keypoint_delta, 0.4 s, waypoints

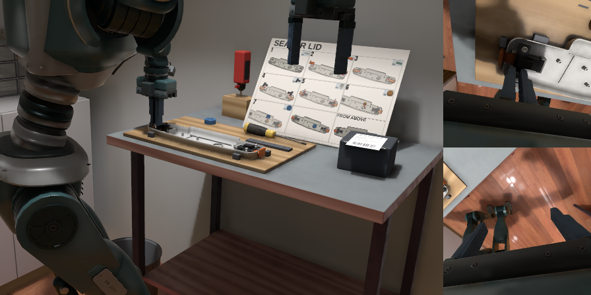R 167 96 828, 0 100 0, 51 0 -86, 110. L -171 334 1302, 0 100 0, 82 0 -57, 7. Base. Camera 384, 1 30 95, 100 -4 0

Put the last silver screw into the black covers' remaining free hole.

R500500500 L501506501494499503506499495 B500500500
